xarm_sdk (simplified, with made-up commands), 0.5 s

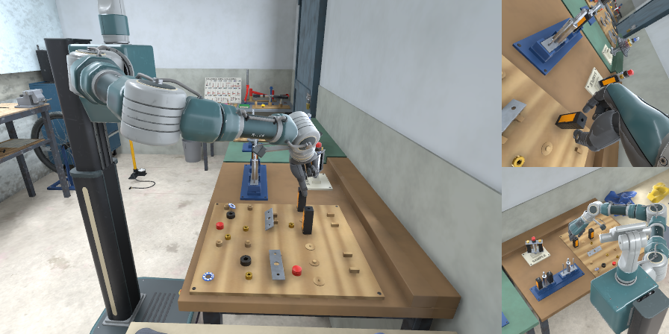R 599 -131 76, 26 1 -96, -4 100 0, 20, tips 15 22 124, 15 72 125, 6 43 74, -10 40 66, -21 39 60. Base. Camera 498 -869 440, -6 92 -38, 100 7 1
arm.set_servo_cartesian([599.4, -130.9, 75.8, 179.9, 15.2, -177.6])
arm.set_gripper_position(180)
arm.move_thumb(15.0, 22.2, 124.4)
arm.move_index(15.0, 72.0, 125.4)
arm.move_middle(6.2, 43.0, 73.9)
arm.move_ring(-9.8, 40.2, 65.9)
arm.move_little(-21.1, 39.1, 59.5)
base.move(0.0, 0.0, 0.0)

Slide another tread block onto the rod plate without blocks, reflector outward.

arm.set_servo_cartesian([599.5, -131.0, 64.2, 179.9, 15.2, -177.6])
arm.move_thumb(15.1, 22.0, 124.4)
arm.move_index(14.9, 71.7, 125.3)
arm.move_middle(6.0, 43.1, 73.7)
arm.move_ring(-9.9, 40.9, 65.2)
arm.move_little(-20.8, 39.2, 59.6)
base.move(-0.1, -0.1, 0.0)
